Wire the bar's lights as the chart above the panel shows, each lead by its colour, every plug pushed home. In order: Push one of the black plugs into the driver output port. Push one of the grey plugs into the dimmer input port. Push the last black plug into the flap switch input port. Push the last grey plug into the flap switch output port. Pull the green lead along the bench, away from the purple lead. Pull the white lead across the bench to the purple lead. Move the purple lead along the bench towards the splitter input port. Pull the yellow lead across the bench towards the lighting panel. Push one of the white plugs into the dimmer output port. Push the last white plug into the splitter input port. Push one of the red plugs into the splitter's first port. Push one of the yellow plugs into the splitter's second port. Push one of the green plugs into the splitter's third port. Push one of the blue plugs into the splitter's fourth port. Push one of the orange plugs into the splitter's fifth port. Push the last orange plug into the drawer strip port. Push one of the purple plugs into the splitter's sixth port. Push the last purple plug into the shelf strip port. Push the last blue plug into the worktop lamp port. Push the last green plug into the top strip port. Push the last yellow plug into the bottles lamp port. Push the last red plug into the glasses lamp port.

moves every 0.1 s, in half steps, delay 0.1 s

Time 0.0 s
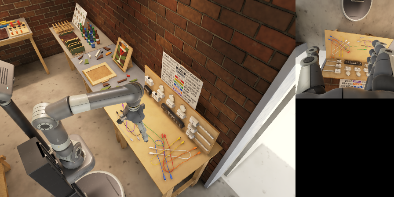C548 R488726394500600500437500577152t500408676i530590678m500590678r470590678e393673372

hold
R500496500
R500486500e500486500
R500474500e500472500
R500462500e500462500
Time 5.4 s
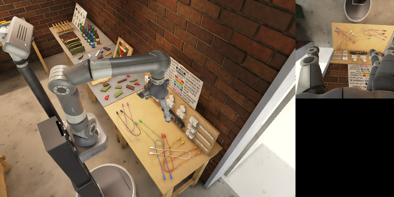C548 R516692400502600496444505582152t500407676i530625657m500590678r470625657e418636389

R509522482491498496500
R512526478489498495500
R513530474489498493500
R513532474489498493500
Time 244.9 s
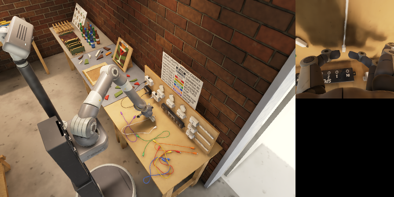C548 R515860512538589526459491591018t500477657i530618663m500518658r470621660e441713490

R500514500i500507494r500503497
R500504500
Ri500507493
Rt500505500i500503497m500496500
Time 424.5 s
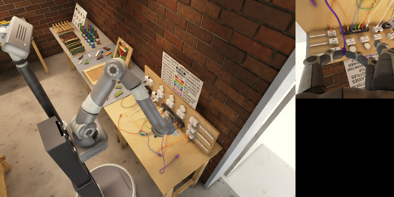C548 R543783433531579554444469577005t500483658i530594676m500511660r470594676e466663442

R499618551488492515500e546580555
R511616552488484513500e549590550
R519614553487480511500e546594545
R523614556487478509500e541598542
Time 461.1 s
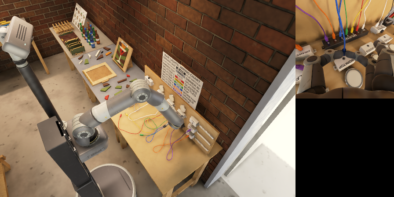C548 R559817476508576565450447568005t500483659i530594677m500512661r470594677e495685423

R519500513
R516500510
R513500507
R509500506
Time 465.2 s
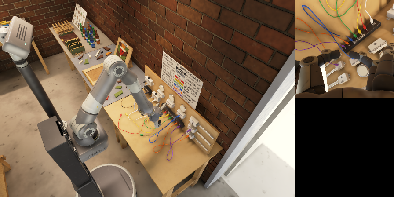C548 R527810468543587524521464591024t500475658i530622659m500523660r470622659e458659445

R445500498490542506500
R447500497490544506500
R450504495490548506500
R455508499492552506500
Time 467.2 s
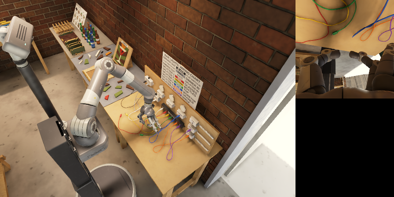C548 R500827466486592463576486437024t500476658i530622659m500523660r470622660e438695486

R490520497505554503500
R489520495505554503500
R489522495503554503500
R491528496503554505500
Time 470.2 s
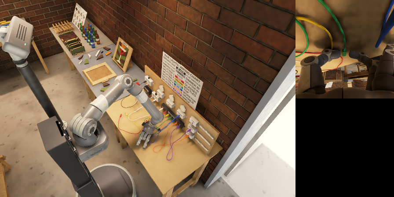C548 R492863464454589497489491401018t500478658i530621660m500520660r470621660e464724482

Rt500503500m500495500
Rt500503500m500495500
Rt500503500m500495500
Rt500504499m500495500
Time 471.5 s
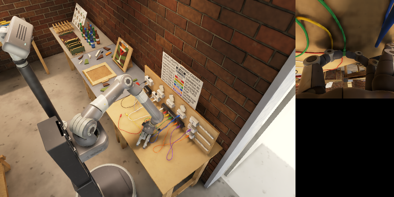C548 R492862464454589497489491401006t500483658i530616664m500512660r470615665e464724482

R498466501500496500500t500507497i500493505m500490495r500493505
R499452502500494500500t500507496i500493505m500489494r500492505
R499444502500492500500t500508496i500494504m500488494r500492505
R500436500500486500500i500495503m500487493
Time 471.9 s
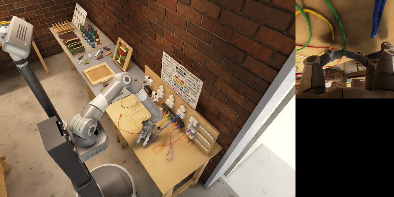C548 R492855464454589495492491401006t500483658i530610669m500512660r470606671e461716482

R501432498498476501500t500509495r500495502
R506438491498462501500i500497502m500486492r500497501e469462506
R510446486498450501500t500510494i500498501m500485491r500498501
R510452484496444501500i500499500r500501500
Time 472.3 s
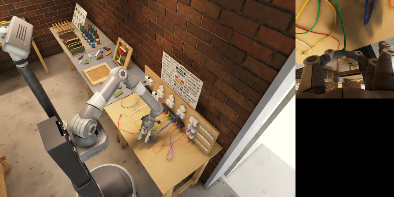C548 R493840463457589485515490402005t500483658i530605672m500512660r470600674e455706483

R513454483496442499500t500511494i500501499m500484491r500502499
R511454482496442499500i500500499m500483490r500502499
R509454482496442499500t500512493i500499500r500502499
R509454482496442499500i500498501m500482489
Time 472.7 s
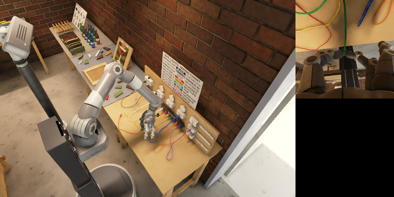C548 R496830459469589466555488417005t500483658i530604671m500512660r470602673e446697484

R509454482496442499500m500481488
R509454482497442497500t500513492i500498501m500480488r500499500
R507452479497442497500
R507452479497442497500t500514491i500498501m500479486r500498501
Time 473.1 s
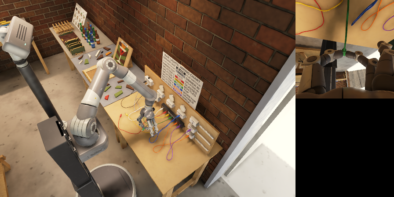C548 R498820454488589455585486450005t500483658i530602672m500512660r470602673e436687482

R507454479499444498500
R507454479499444498500i500498501m500478485r500498501
R508454477497442497500t500515490i500497501r500497501
R512458478499442496500i500497502m500477484r500497501
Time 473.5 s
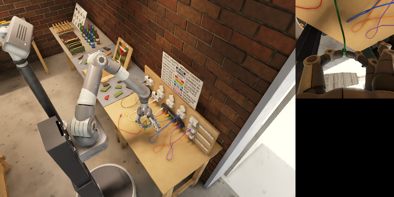C548 R501809450510588454598484491005t500483659i530600673m500512660r470600674e426674477

R518462478499444496500
R528470478499444496500t500516489i500497501m500475483r500498501
R538476481499444496500
R546482481501444496500t500517489i500498501r500497501
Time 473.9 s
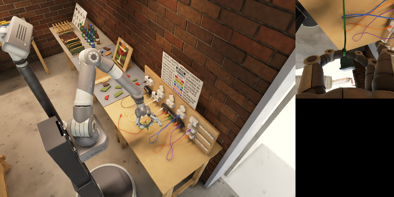C548 R506802445531588463592482534005t500483659i530596675m500512660r470597675e422664468

R553488481502444494500
R558492482503444495500
R558492482503444497500
R559490480503444497500
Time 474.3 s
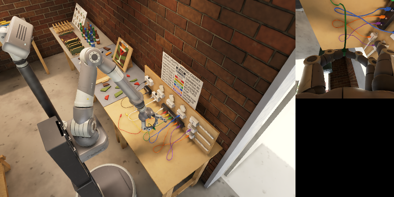C548 R518799442546587481569479569005t500483659i530596676m500512660r470595676e432657458

R559490478505444495500e574472428
R559490480507446496500e572480430
R556490482507448498500e568490437
R556492482504448499500e566498447
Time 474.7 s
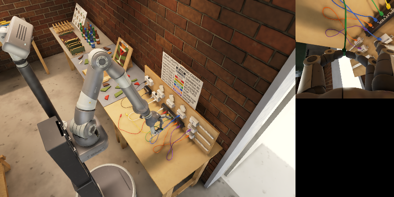C548 R531797439551586505534475591005t500483659i530596676m500512660r470595676e447653444

R558492482504450499500e566504447
R559492480506448502500e567512447
R564492477506446502500
R569496481506446502500
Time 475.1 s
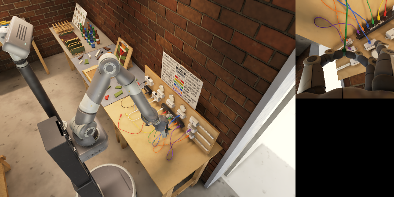C548 R543795436544585527495472596005t500483659i530596676m500512660r470595676e461655434

R578502495506448502500
R582512511506454502500
R581522523504466501500
R574526532504474501500
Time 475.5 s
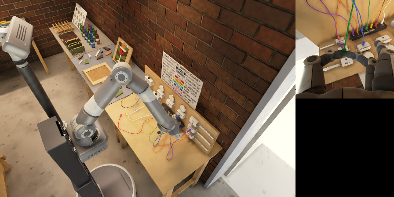C548 R559797436530585544461469587005t500484659i530596676m500512660r470595676e478666430

R569526537504480501500
R563524535504484501500
R553520528502488499500
R538516522502492499500t500516490i500499500m500476483r500499501
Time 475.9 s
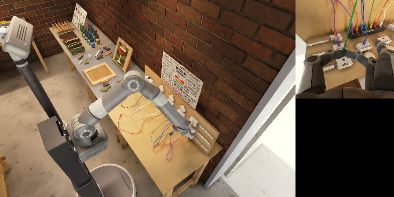C548 R573802444521584550449466579005t500484659i530596676m500512660r470595676e488679430

R518506511t500514491i500498501m500478485
R505500503t500511493i500496501m500483489r500497502
Rt500508495m500487492
R500500500i500499500r500499501
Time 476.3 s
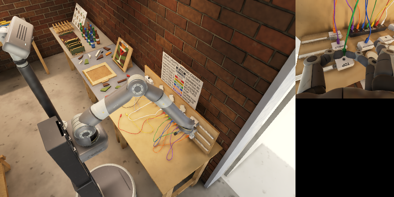C548 R577804446520584551447466578005t500484659i530592677m500512660r470593677e490681430

Ri500502500r500501500
hold
R503498503500498500500
R513496507497492503500
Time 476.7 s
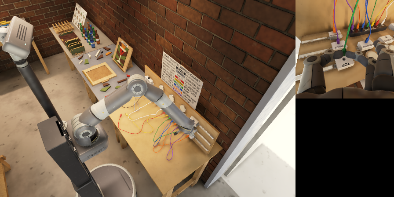C548 R577804446521584551447466578005t500483659i530594677m500512661r470593677e490682430

R520496511497490505500
R521498514
R517500513i500501499r500501499
R514498510
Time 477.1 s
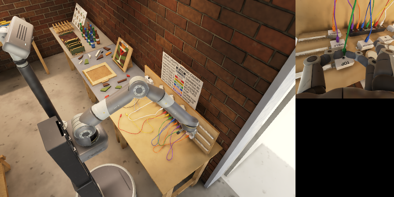C548 R581803449516585551444466575005t500483659i530594677m500512661r470594677e492685430

R513500507
R509504506
R507502506
R507500506
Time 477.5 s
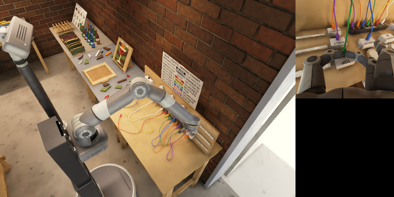C548 R583804451516585551444466575005t500483659i530594676m500512661r470594676e493687430

R507498506
R507498506
R509498506t500509495m500485491
R508498508t500511494m500482489
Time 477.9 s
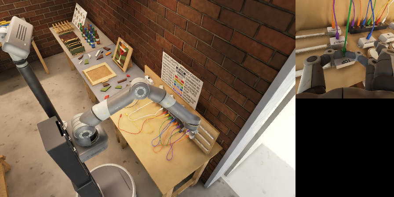C548 R584804451516585551444466575005t500484658i530595676m500512661r470594676e494688431

R508498508t500512493m500480487
R510500509t500514491m500478485
R512500509t500515490m500476483
R513500512t500516490m500474482
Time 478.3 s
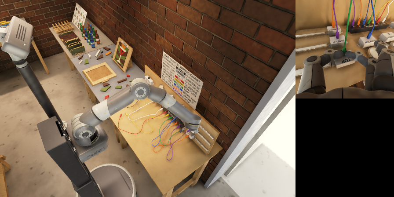C548 R585803452516585550444466575005t500484658i530595676m500512660r470594676e494689431

R515500514
R515500514
R513502514
hold
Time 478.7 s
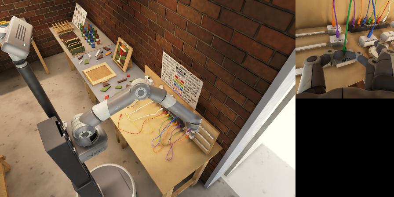C548 R586803453516585550444466575005t500484658i530595676m500512660r470594676e495690431

R508502510
hold
hold
R502502507t500510494m500484490
R499502504t500502499m500497499
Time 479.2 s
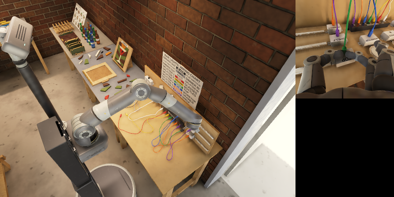C548 R587803453516585551444466576005t500484659i530595676m500512660r470594676e495690431

Rt500499500m500501500
R498498501t500497500m500503500
R487486488t500496500m500504500
R470474474t500493500i500506497m500507500r500506497
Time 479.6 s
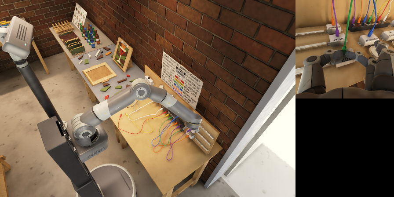C548 R587803453516585551444466575008t500482659i530595676m500513660r470594676e494688431

R448468470499496498500t500493500i500516492m500509500r500516491
R425474478499492498500i500517491r500517491
R400492497497488497500t500498500i500516490m500504500r500516490
R381510512495484497500i500514490r500514490
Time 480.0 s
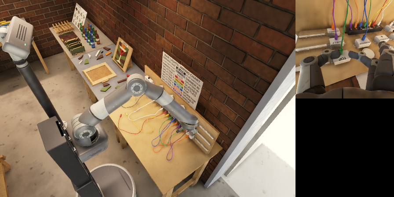C548 R573797448516585551441467573024t500475658i530610668m500522660r470610668e485675431

R375518521495482497500i500512491r500512491e446452525
R372520524495482497500t500500499e448458524
R375522527497480497500i500503497r500504497e452462518
R376522532497476495500i500503497e456470518
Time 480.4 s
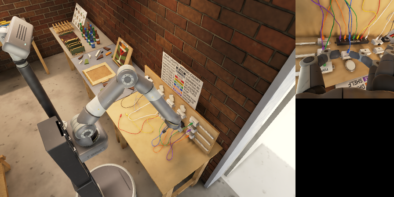C548 R546801452513586550430472566024t500475658i530622659m500523660r470624658e474665435

R380526541497470495500
R384530548495466497500i500504496r500501499
R391534561495460497500
R399538569497456495500r500502498
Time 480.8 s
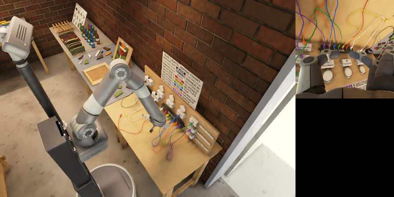C548 R520807462506587549416478549024t500475658i530622659m500523660r470623658e466662440

R404542576499452496500i500504496
R407542579499450496500
R410540582499448496500e479526558
R410540582499448496500
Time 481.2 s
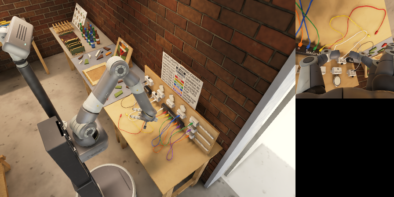C548 R498816479491587548403482515024t500475658i530622660m500523660r470623659e462666451

R409542582499450496500
R410542582500450494500
R409542582502448494500
R413544581503450495500
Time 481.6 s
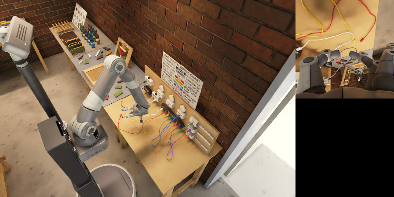C548 R478825497477588541404486476024t500475658i530622660m500523660r470623659e456674464

R421554572503454497500
R434564563501456496500e474562559
R450574551501462496500e481572557
R461578539502468499500e492576547
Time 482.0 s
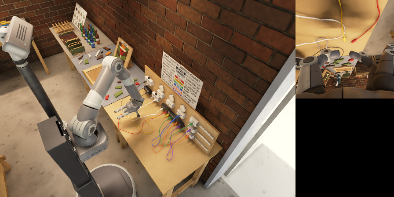C548 R461838512467589532418489443024t500475658i530622660m500523660r470623659e451687477

R475568526502476499500
R486550515502484499500
R494526507
R499508502500498500500
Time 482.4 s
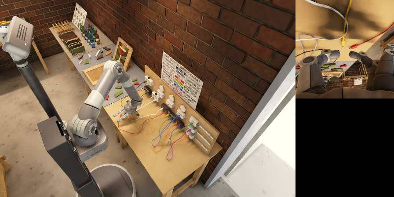C548 R456852517462589527429491430024t500475658i530622660m500523660r470623659e451698482

hold
hold
hold
R497514503500506500500
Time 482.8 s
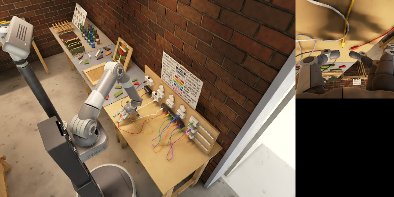C548 R456852517462589526429490430024t500475658i530622660m500523660r470623659e451698482

R494530507500508500500
R495536505500506500500
R499534504500504500500
R499530502
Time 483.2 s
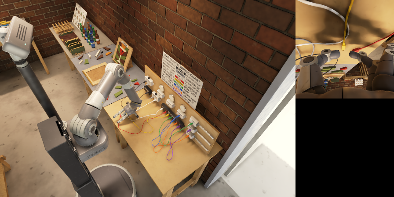C548 R455858518463589528426490433024t500475658i530622660m500523660r470623659e452704484

R500524500
R500512500
hold
hold
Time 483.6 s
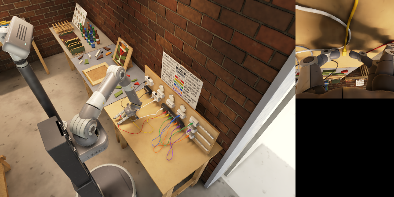C548 R455863519463589528426490434024t500475658i530622660m500523660r470623659e453707485

Rt500504500i500503497m500495499r500502498
Rt500505500
Rm500495500
Rt500504500m500495500
